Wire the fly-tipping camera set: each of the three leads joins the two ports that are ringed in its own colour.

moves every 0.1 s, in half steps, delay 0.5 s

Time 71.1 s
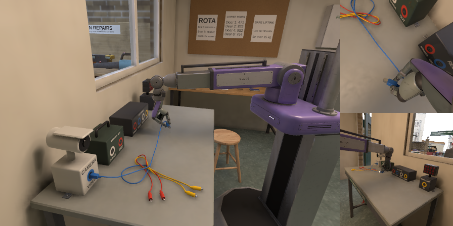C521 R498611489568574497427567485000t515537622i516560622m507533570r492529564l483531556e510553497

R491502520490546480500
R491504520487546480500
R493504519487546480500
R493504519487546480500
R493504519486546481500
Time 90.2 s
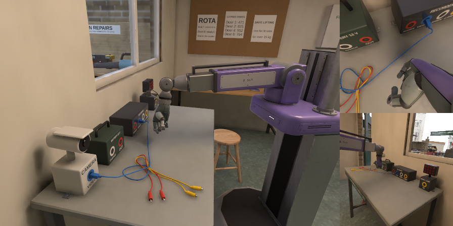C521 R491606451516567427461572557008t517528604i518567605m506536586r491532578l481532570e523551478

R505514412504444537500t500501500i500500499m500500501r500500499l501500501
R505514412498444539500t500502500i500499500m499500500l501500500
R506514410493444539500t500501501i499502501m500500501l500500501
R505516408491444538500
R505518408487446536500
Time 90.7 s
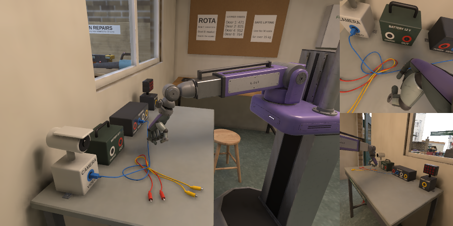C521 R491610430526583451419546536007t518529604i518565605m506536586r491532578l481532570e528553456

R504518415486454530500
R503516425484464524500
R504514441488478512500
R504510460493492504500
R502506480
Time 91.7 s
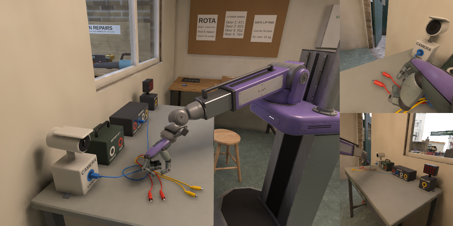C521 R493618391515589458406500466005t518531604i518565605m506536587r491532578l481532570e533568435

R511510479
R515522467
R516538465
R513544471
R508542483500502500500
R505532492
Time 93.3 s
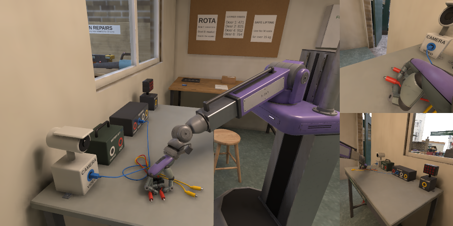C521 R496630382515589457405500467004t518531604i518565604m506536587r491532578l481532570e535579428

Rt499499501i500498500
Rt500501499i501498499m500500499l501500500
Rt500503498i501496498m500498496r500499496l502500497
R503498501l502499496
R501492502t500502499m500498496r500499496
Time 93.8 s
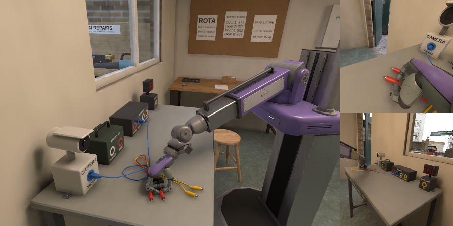C521 R496630382515589457406500467000t518536604i519560604m506536587r491532578l481532570e535579428

R500482504m500498496r500499496l501499496
R497470511t500502499m500499496r500499496
R493460519r500499496l501500498
R487456532m500500498
R480456545
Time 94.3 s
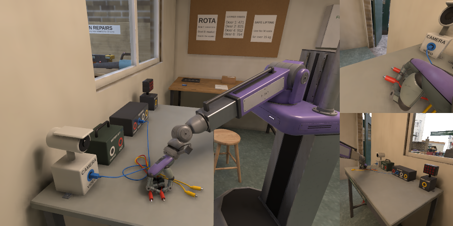C521 R496630382515589457406500467000t518537604i519557603m506534584r491531575l482531567e535579428

R476460552
R475466555
R476472550
R483482541
R490490522
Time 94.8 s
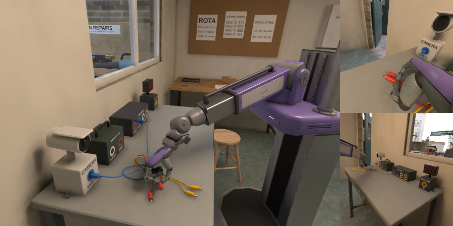C521 R494621387515589457405500467000t518537604i520556603m507533579r491530571l483530563e534572431

R496496509
R501498502
hold
hold
hold
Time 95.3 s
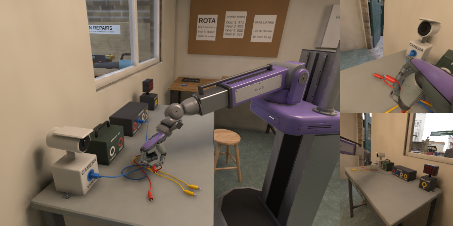C521 R488614398515589457405500467000t518537604i520556603m507533579r491530571l483530563e530566441

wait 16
R497494511500508500500
R494488520500520500500
R492484529500530500500
R490484534501538502500
R492486540501546502500
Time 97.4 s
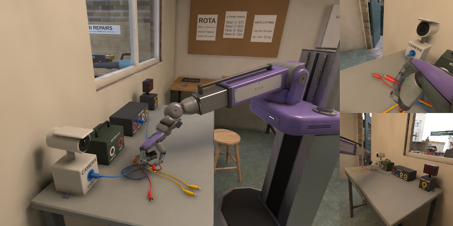C521 R488614399515589457405500467000t518537604i520556603m507533579r491530571l483530563e529565442

R493490542500550500500t500503498i500497499m500500499r500500498l501501500
R493494542500552500500m500500498r500500497l501501499
R492498540500554500500t500504498i501496499m500500497r500500496
R493498539501554502500t500505497i501496498m500499496r500499496l501500498
R493500539501554502500i501495497m500499496r500499496l501500497
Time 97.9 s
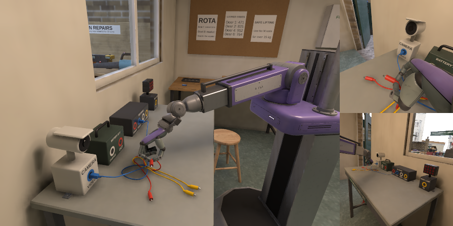C521 R485612404507589455401500486000t518537604i520556603m507533579r491530571l483530563e533563443

R493502539501552502500t500506497m500499496r500500496l501500497
R492502540501554502500m500500496r500500496
R492504537502554499500r500500496l501500499
R492504537502554499500
R490506537502554499500
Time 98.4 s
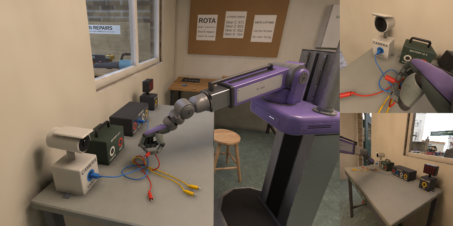C521 R482610414486589456405501531000t518537605i520556603m507533576r492530569l483531561e540562441

R490508537501554502500
R489510535500554500500
R487510536502554499500
R482510537502552499500
R481512538502552499500
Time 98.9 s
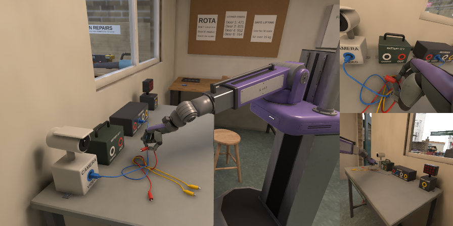C521 R479611424468589467428500570000t517537605i519556603m507533571r492529565l483531557e540562435

R478514537500554500500
R473516536500552500500
R469516530502546499500
R466516525502536499500t501505497i501496498m500500499
R467514518500520500500t500503498i500497499m500500501r500501499l501500502
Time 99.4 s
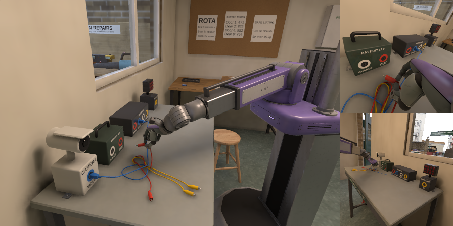C521 R475613434457589485467500594000t517537605i519556603m507533571r492529565l483531557e532565428

R467512515500508500500m500500504r499501502l501500504
R480508510m500500506r499501503l500500505
Rm500501505r499500503
hold
hold
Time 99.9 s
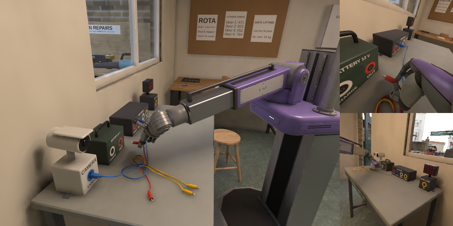C521 R468617442454589504508500600000t517537605i519556603m507533571r492529565l483531557e515568424

R488498503499502498500m500500502l501500502
R475496506500504496500
R469496507
R472498508499502498500
R481500507499502498500
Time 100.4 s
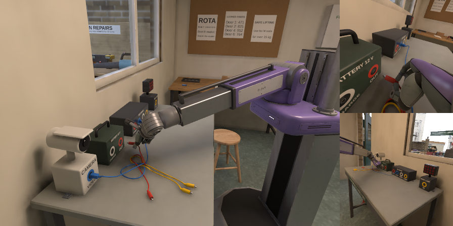C521 R463619444455589506512500599000t517537605i519556603m507533576r492529569l482531561e509570424

R487500506
R492498502
R492498502
R492498502
R492500502501502502500
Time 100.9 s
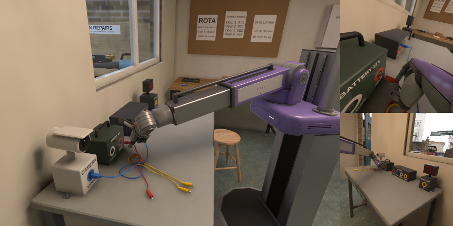C521 R458619445457590506514500599000t517537605i519556603m507533578r492529570l482530562e502570425

R491500501499504503500
R489500502499504503500t501504498i501496498m500500499
R489500502501504502500t501505497i501496497m500500497r500500497l501501499
R488500503501504502500t501506497i501495497r500500496l501501498
R485502502500504500500t502506496m500499496l501500497
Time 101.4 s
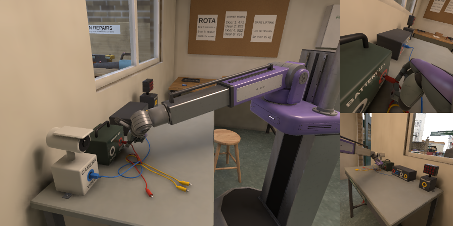C521 R455619446457590506514500599000t517537605i519556604m507533578r492529570l482530562e499569425

R485502502498504501500t502507496i501494497m500499496r500500496
Rm500499496r500500496l501500498
Rm500500497r500500496
Rm500500498
hold
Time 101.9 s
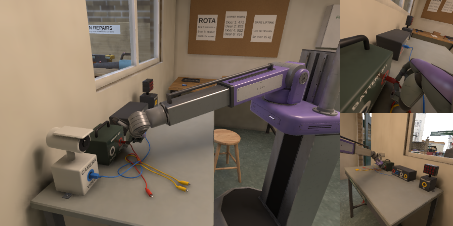C521 R453618446456589508518500598000t516537605i519556603m507533576r492529568l483531561e497570424

hold
R496498500
R500498500
R504498500502498499500
R507498500501496497500
R504498500499496498500
Rt501506496i501495497m500500499l501500500
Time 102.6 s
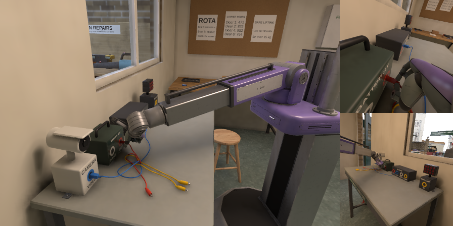C521 R452619446456589509520500598000t516537604i519556603m507532571r492529564l483531557e496570424

Rt501505497i501496498
Rm500500501r500500499l501500502
Rm500500502
Rt501506496i501495497
R501498502t501507496i501494497m500501500l501500501
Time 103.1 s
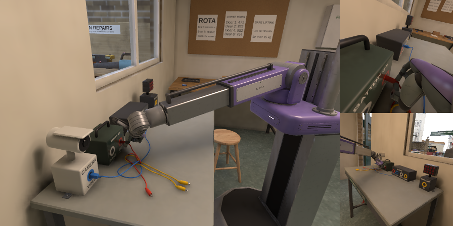C521 R453619446456590508518500598000t517537605i519556603m507532570r492529564l483531557e497570424

Rt501505496i501495497m500500501r499500500l500500502
Rt501500499i500501499m500501507r499500503l500501504
Rt500496499i499507501m499502509r499501510l500501510
Rt499493501i498509502m499502512r500501507l500501511
Rt500493501i498508502m499503509
Rt500497500i499504501m500502507r500501503l500501506
Ri500501500m500501503r499501503l500501502
Rm500501501r499501503l500501502
hold
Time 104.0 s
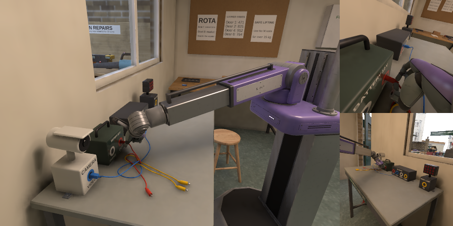C521 R453618446456590508518500598000t518536604i519558603m507533577r492529569l482531561e497570424

hold
R510488496
R523476491
R536464475
R544458461500494500500
R544462452500472500500
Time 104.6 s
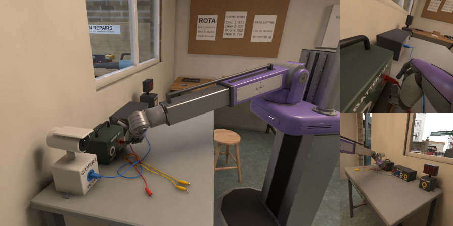C521 R453618446456590508518500598005t518531604i518565605m506536586r491531578l481532570e497570424

R536476452500448500500
R530486453500434500500
R524492455500432500500
R521496457500432500500
R517498459498432501500
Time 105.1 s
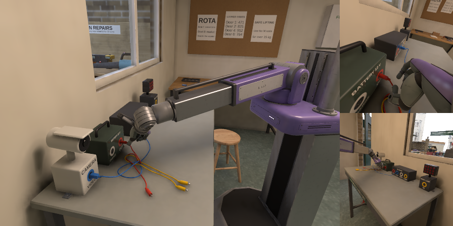C521 R460611440456590506515500599005t518531604i518565605m506536586r491531578l481532570e503564421

R515500460498430501500
R514502461498430501500
R514504461498430501500
R512506462498432501500
R511506460498432501500
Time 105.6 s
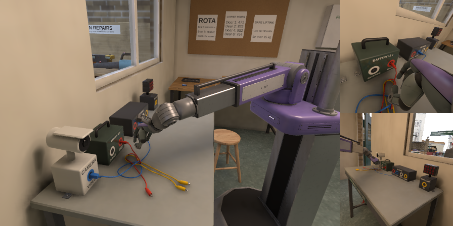C521 R467609427460590482459500591005t518531604i518565605m506536586r491531578l481532570e523561423

R511508460497432499500
R511508460497430499500
R509508462498432501500
R508510460498432501500
R508512460497430499500
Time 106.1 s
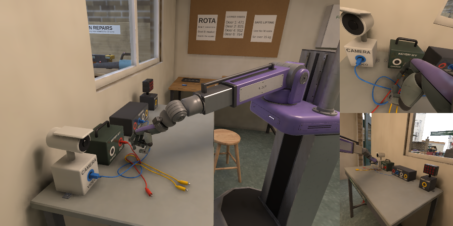C521 R470610416477590463415500552005t518531604i518565605m506536586r491531578l481532570e531561433

R509514457497430499500
R511516456497432499500
R510516459497440499500
R510514466497452499500
R510514470497468499500
